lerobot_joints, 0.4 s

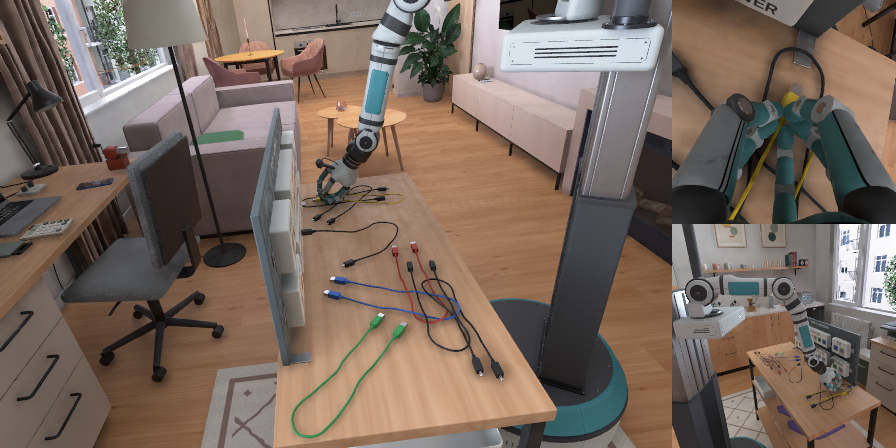R joints -14 85 81 -2 -24 109, 688 161 826, 59 16 -79, 1 -98 -19, 12, tips 0 -15 146, 12 -4 145, 8 11 146, -7 12 146, -12 -6 146. Torso joints 943. Base. Camera 21 1221 1410, 45 -75 -48, -88 -47 -9
{"j1.pos": -14.1, "j2.pos": 84.8, "j3.pos": 81.0, "j4.pos": -1.8, "j5.pos": -23.7, "j6.pos": 108.6, "grip.pos": 8, "thumb_x.pos": 0.0, "thumb_y.pos": -15.0, "thumb_z.pos": 146.2, "index_x.pos": 12.3, "index_y.pos": -4.0, "index_z.pos": 144.6, "middle_x.pos": 8.4, "middle_y.pos": 11.1, "middle_z.pos": 146.0, "ring_x.pos": -6.9, "ring_y.pos": 11.7, "ring_z.pos": 146.1, "little_x.pos": -12.3, "little_y.pos": -5.9, "little_z.pos": 145.7, "t1.pos": 943.1, "forward.pos": 0.0, "left.pos": 0.0, "turn_left.pos": 0.0}

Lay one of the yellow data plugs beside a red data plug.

{"j1.pos": -14.1, "j2.pos": 80.8, "j3.pos": 85.0, "j4.pos": -1.7, "j5.pos": -23.7, "j6.pos": 108.6, "grip.pos": 0, "thumb_x.pos": 0.0, "thumb_y.pos": -13.2, "thumb_z.pos": 145.4, "index_x.pos": 12.5, "index_y.pos": -4.2, "index_z.pos": 144.4, "middle_x.pos": 6.4, "middle_y.pos": 8.3, "middle_z.pos": 144.9, "ring_x.pos": -5.7, "ring_y.pos": 7.6, "ring_z.pos": 144.3, "little_x.pos": -10.2, "little_y.pos": -2.9, "little_z.pos": 144.4, "t1.pos": 943.2, "forward.pos": 0.0, "left.pos": 0.0, "turn_left.pos": 0.0}
